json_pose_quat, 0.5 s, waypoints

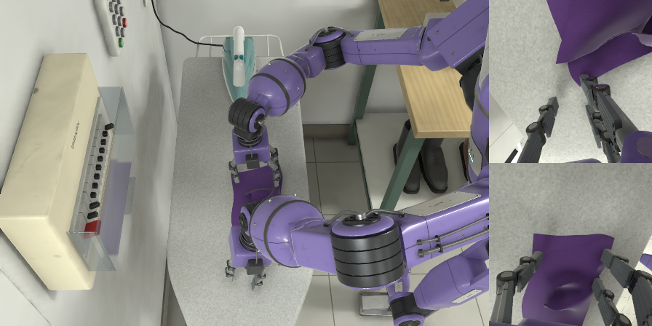R 537 -127 914, -10 0 -100, -99 -5 10, 92. L 577 159 907, 16 5 -99, -98 -13 -17, 45. Camera 568 683 2072, 0 -59 -81, -100 1 -1
{"right": {"position": [0.537, -0.127, 0.914], "rotation": [0.034, 0.725, -0.687, -0.036], "gripper": 0.092}, "left": {"position": [0.577, 0.159, 0.907], "rotation": [0.072, -0.751, 0.655, -0.045], "gripper": 0.045}}

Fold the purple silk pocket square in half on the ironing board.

{"right": {"position": [0.539, -0.122, 0.898], "rotation": [0.036, 0.725, -0.687, -0.036]}, "left": {"position": [0.577, 0.160, 0.905], "rotation": [0.077, -0.752, 0.653, -0.045], "gripper": 0.044}}
